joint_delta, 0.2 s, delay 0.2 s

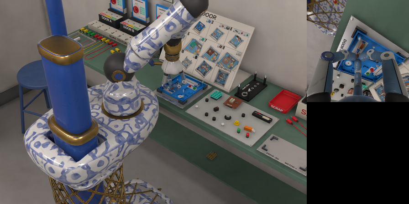R joints -133 -45 -121 136 -69 41 66, 376 26 35, 0 0 -100, 100 0 0, 9, tips 0 -13 132, 11 6 133, -10 6 133. Torso joints 525. Base. Camera -719 -900 1061, 57 54 -61, 68 -73 -2

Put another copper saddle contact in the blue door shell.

R485488479499475491523491t500503498i495497497m505497496
